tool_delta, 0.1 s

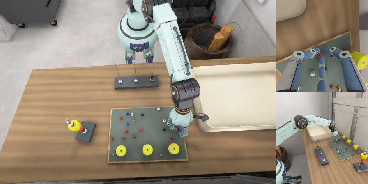R 170 655 138, 9 94 -34, -72 -17 -67, 17, tips 0 -17 147, 14 8 146, -14 8 146. Base. Camera 689, -3 89 46, 100 4 0

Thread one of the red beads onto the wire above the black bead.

R493498466500500500495t500502499i499499499m502498499 B500500500
